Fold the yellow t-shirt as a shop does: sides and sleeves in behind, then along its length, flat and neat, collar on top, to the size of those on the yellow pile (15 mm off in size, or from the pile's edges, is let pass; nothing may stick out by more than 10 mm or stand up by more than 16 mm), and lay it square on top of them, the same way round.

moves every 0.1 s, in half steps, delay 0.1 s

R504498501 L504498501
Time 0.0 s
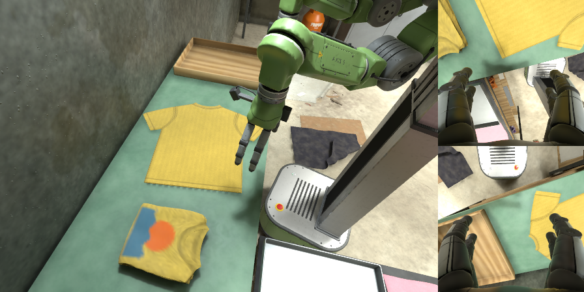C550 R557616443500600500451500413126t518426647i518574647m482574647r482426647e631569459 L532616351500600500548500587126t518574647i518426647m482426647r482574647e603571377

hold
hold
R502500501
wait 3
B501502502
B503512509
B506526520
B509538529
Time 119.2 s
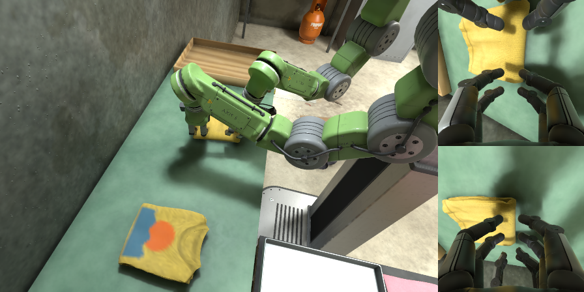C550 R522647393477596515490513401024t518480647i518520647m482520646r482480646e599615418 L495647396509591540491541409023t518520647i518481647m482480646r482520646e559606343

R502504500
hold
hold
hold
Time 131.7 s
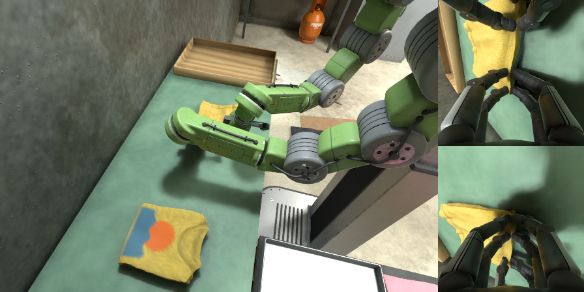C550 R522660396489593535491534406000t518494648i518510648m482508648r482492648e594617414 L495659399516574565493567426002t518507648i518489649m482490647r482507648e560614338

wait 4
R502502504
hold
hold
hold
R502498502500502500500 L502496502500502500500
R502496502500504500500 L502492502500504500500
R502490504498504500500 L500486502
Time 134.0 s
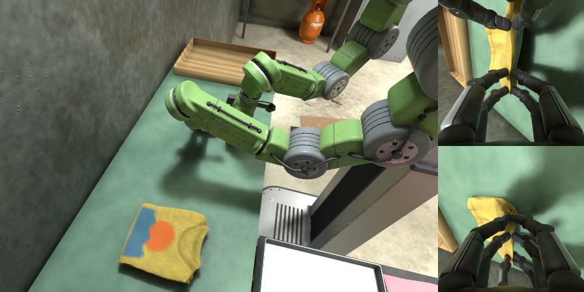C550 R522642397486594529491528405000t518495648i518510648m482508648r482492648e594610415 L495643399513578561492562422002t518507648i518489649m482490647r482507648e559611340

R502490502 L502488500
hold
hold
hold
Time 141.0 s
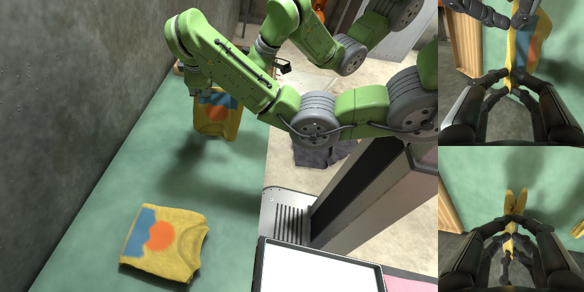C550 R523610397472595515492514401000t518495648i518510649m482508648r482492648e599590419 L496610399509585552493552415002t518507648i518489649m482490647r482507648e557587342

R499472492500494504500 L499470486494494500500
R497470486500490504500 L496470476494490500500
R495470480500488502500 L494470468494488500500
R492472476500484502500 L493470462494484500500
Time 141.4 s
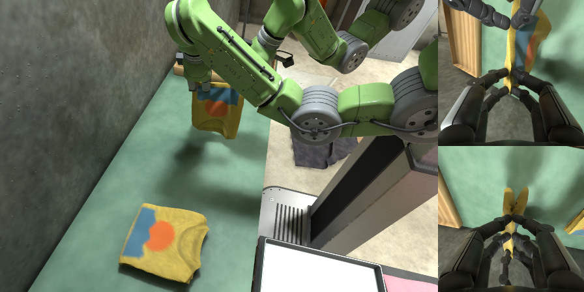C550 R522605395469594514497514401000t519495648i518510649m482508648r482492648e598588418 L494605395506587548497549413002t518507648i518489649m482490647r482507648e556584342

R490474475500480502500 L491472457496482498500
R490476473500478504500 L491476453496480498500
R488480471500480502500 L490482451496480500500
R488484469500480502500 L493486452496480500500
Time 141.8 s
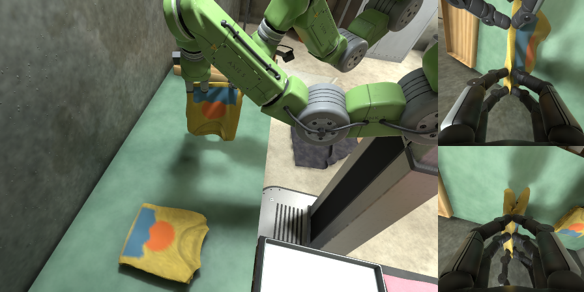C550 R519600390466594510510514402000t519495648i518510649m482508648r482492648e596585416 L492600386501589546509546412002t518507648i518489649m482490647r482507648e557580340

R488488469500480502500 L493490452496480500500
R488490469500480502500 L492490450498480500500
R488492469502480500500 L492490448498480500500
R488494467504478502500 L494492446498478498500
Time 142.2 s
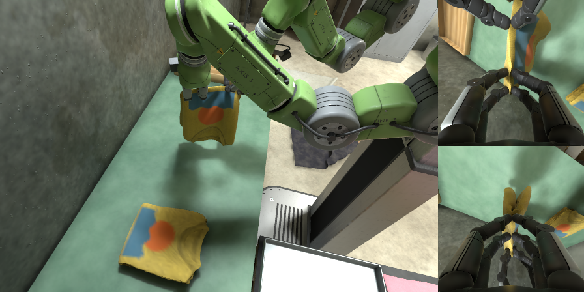C550 R516597383465593505524515404000t519495648i518510649m482508648r482492648e592584413 L490598376494589545521545413002t518507648i518489649m482490647r482507648e559580336

R487494463504478502500 L494492444498478500500
R487494461504478502500 L494494442498478500500
R485492461504478504500 L494492442498478500500
R485494459504476504500 L496496440496476500500
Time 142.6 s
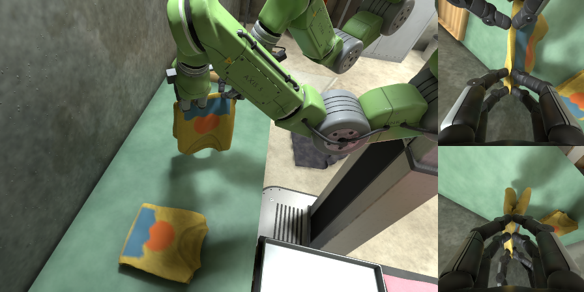C550 R513597375463593503538518409000t519495648i518510649m482508648r482492648e588583409 L488596364487590542535544417002t518507648i518489649m482490647r482507648e562579333

R485494461504476504500 L496496440496476500500
R487494461504476504500 L498496442498476500500
R489494459504478504500 L500494444498476500500
R489496461502478504500 L502494444498478500500
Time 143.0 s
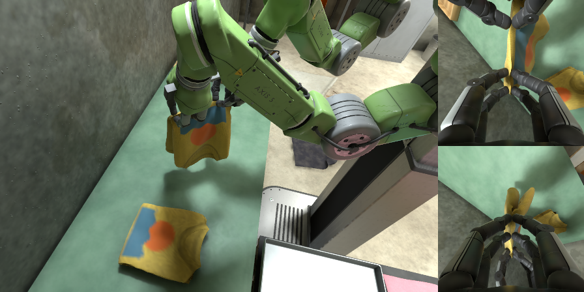C550 R509596367461592501552522418000t519495648i518510649m482508648r482492648e585582405 L486596352480590538548543424002t517507648i518489649m482490647r482507648e564579330

R491496461502478504500 L502494444498478500500
R491496461502478504500 L504496444498478500500
R493494458502480504500 L506496445498478500500
R495494458502480504500 L508496445498480500500
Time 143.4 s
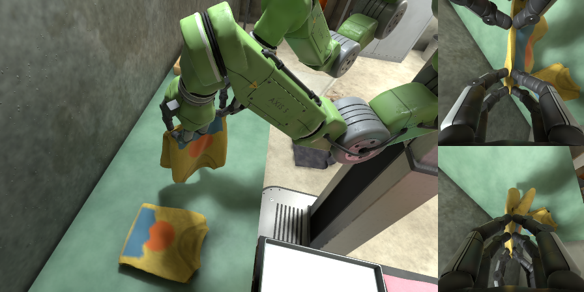C550 R507595358460591497564526427000t519495648i518510649m482508648r482492648e582581401 L486595340475591534559542432002t517507648i518489649m482490647r482507648e567579328

R497496458502480506500 L510496445498480500500
R497496460500480506500 L510496445498480500500
R499496460500480504500 L512496447498480500500
R499496458500480504500 L514496449498480500500
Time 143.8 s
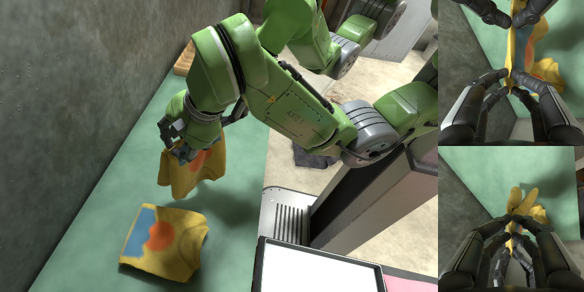C550 R505595349458590493572529437000t519495648i518510649m482508648r482492648e581580397 L487595328470591530568542440002t517507648i518489649m482490647r482507648e569579326

R501496458500480504500 L514496449498480500500
R501496460500482506500 L516498449500482498500
R503498462500482504500 L516498451500482498500
R505498462500482504500 L517496453498484500500
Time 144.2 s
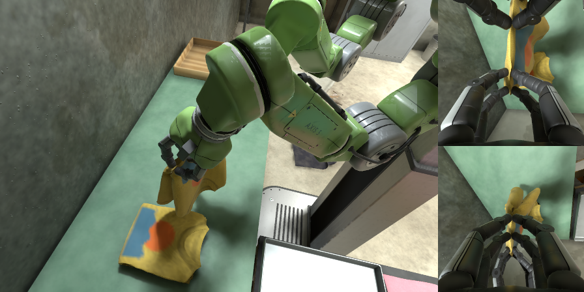C550 R505594340457589488579531448000t519495648i518510649m482508648r482492648e579579394 L490594317467591525576541450002t517507648i518489649m482490647r482507648e572578324

R505498464500484504500 L517496457498484500500
R505496464500484504500 L519498459498484500500
R508496467500486504500 L519498461498484500500
R508498469500486504500 L519498461498486500500
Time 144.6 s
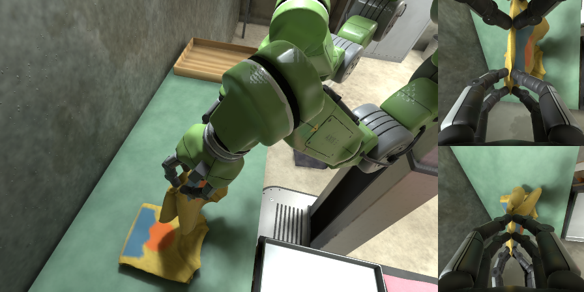C550 R505594332456589484584534457000t519495648i518510649m482508648r482492648e579578390 L493594307464591520581541459002t517507648i518489649m482490647r482507648e574578323

R508498469500486502500 L519498465498486498500
R508498471500486502500 L520498466498486498500
R510498473500488502500 L520498468498488500500
R510500475500490502500 L520498470500488500500
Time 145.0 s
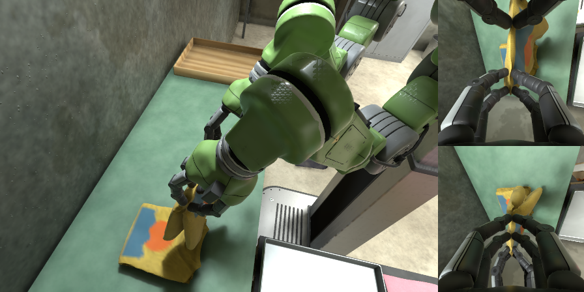C550 R506594325457588480587535466000t519495648i518510649m482508648r482492648e579577388 L496594300463591516585540466001t517507648i518489649m482490647r482507648e575578323

R512498475500490502500 L520498472500488500500
R512496475500490502500 L520498474498490498500
R512498477500490502500 L520498476498490498500
R511498481498492502500 L521498478498490500500
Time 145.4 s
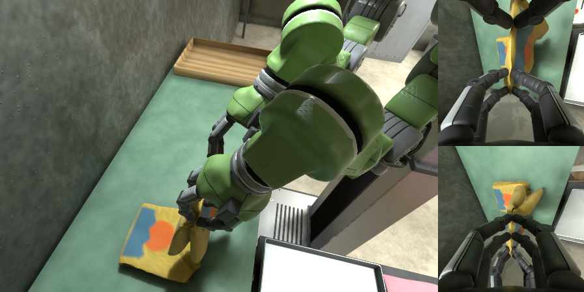C550 R508594320457588478589536472000t519495648i518510649m482508648r482492648e579576386 L500594294462592513587540472001t517507648i518489649m482490647r482507648e577578322

R511498483498492502500 L519498481498492500500
R511498483500492502500 L517498481498494500500
R511498485500494502500 L515498483500494498500
R511498487500494502500 L515498485500494498500
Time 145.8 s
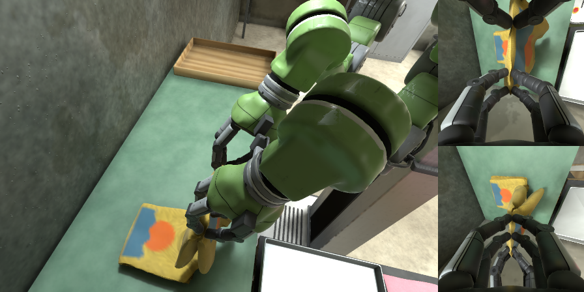C550 R510594316458587475590537477000t519495648i518510649m482508648r482492648e579576384 L503594289461592510589540477001t517507648i518489649m482490647r482507648e578578322

R509498489 L515498487500494500500
R509498489500496500500 L513498491498494500500
R507498491500496500500 L511498491
R508498493 L508498493
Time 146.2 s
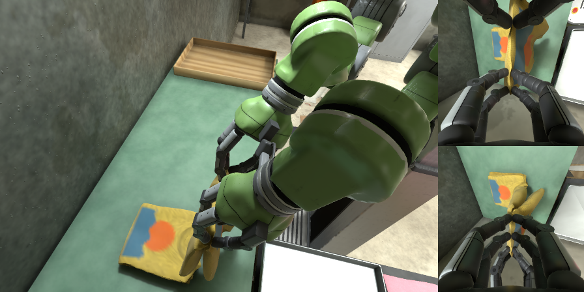C550 R511594313458587474590538480000t519495648i518510649m482508648r482492648e580575383 L505594286462592508590539480001t517507648i518489649m482491647r482507648e579578322

R506498496 L508498495500498500500
R506498498500498500500 L506498498
R504498500
hold
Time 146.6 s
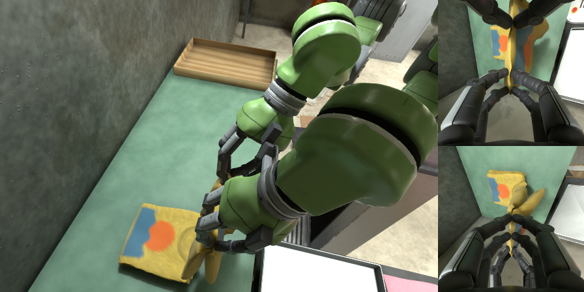C550 R512594312458587474591538481000t519495648i518510649m482508648r482492648e580575382 L506594285462592508590539481001t517507648i518489649m482491647r482507648e580578322

hold
hold
hold
L504498502
hold
R504498504
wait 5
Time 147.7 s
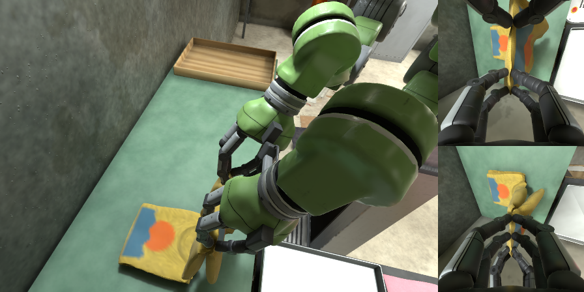C550 R512594312459587474591538481000t519495648i518510649m482508648r482492648e580575383 L506594285462592508590539481001t517507648i518489649m482491647r482507648e580578322

hold
R502498502
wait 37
R504498502 L504498502
R506498502 L506498502502500500500
R508498499 L508498499504500498500
R510498499500498498500 L512500499506500496500
R512498499 L514502499508500493500
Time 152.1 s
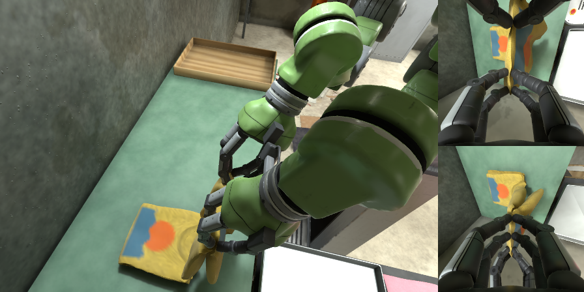C550 R513594312459587474591538481000t519495648i518510649m482508648r482492648e580575383 L507594285463592510591538481001t517507648i518489649m482491647r482507648e580577322

R514498499 L516502499507502491500
R516498499500500498500 L514500497507502491500
R514498501500498496500 L514500497508502493500
R512498501 L514502497506500494500
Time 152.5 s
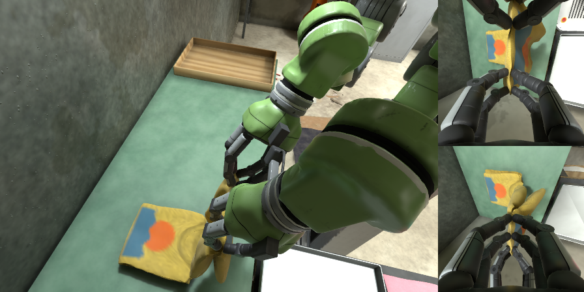C550 R515594311460588473592536482000t519495648i518510649m482508648r482492648e581575383 L510595284468594515592534482001t517507648i518489649m482491647r482507648e579573321

R512498499502498498500 L514502499506500494500
R510498499
L506498502504500498500
R504500502
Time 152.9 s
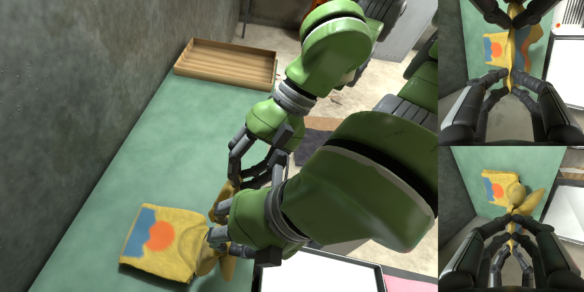C550 R517594311462589474592535484000t519495648i518510649m482508648r482492648e581575382 L512595284472594518593532483001t517507648i518489648m482491647r482507648e579570321

R504498502 L504498500
hold
hold
hold
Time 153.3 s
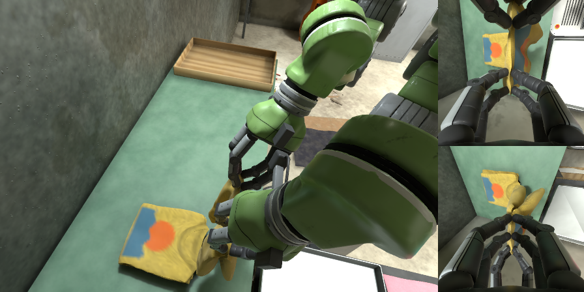C550 R517594311462589474592535484000t519495648i518510649m482508648r482492648e581575382 L512595284472594519594531483001t517507648i518489648m482491647r482507648e579570321

R502500502 L504500502
R502510502e500510500 L504510502e498518498
R502526502e500528500 L502526502e498534496
R504544502e500544500 L502542502e498546498
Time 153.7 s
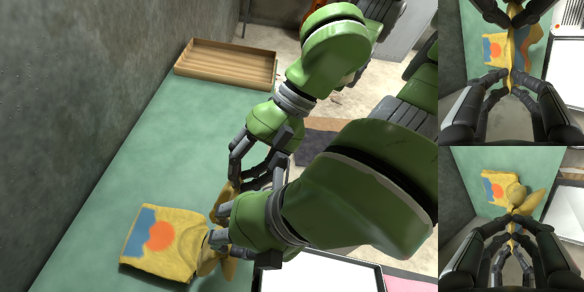C550 R517596311462589474592535484000t519495648i518510649m482508648r482492648e581575382 L512597284472594519594531483001t517507648i518489648m482491647r482507648e579571321

R502550502e500550500 L502550502e500550500
R502554502e500552500 L502554502e500554500
R502548502e500550500 L502548502e498552498
R504536502e498544496 L502536502e498542498
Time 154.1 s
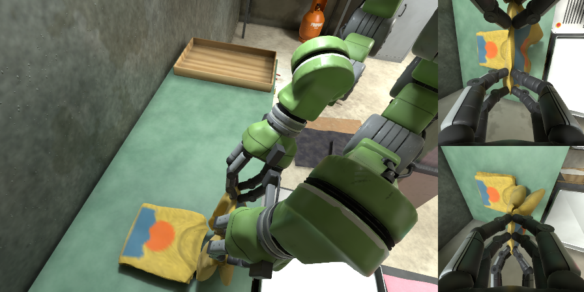C550 R517607311462589474592535484000t519495648i518510649m482508648r482492648e581585382 L512608284472594519594531484001t517507648i518489648m482491647r482507648e579581321

R504518502 L502518502
hold
L504498502
hold
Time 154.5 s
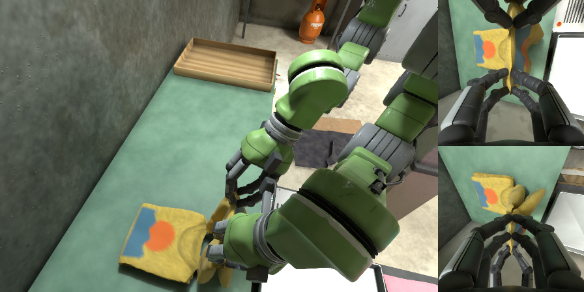C550 R517610311462589474592535484000t519495648i518510649m482508648r482492648e581591382 L512611284472594519594531483001t517507648i518489648m482491647r482507648e579586320

hold
hold
hold
hold
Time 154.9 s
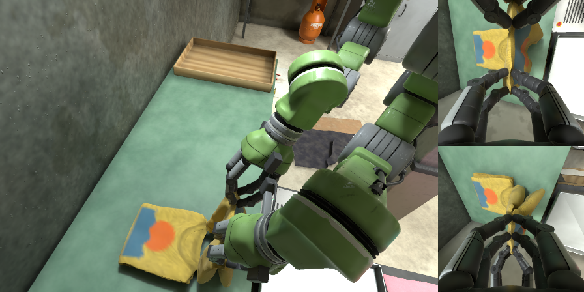C550 R517610311462589474592535484000t519495648i518510649m482508648r482492648e581591382 L512612284472594519594531483001t517507648i518489648m482491647r482507648e579587320

hold
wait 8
R502500502 L502498502
R500500502500502500500 L500500502498502500500
R498500502 L498502504
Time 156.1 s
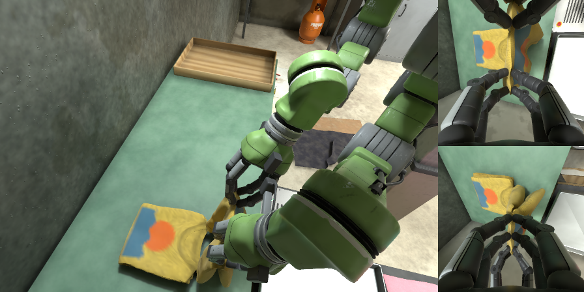C550 R517610311462589474592535484000t519495648i518510649m482508648r482492648e581591382 L512612284472594519594531483001t517507648i518489648m482491647r482507648e579587320

R496502502 L496502504498500500500
R496504502 L496502502
R494504504 L494504502498498500500
R492506505 L492506505496498500500
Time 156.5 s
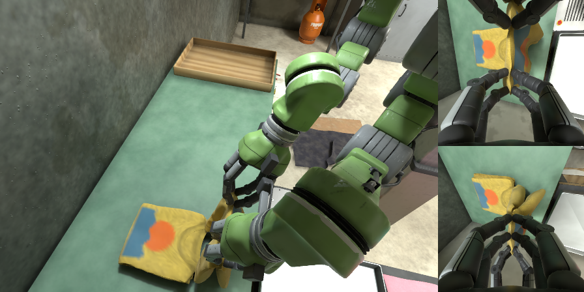C550 R516611311462589474592535483000t519495648i518510649m482508648r482492648e581591382 L511613284472594518594531483001t517507648i518489648m482491647r482507648e578588320

R488506505 L488506507
R486508505502500500500 L488506505496498500500
R484506505 L484506505
R484508505 L484506507496498502500
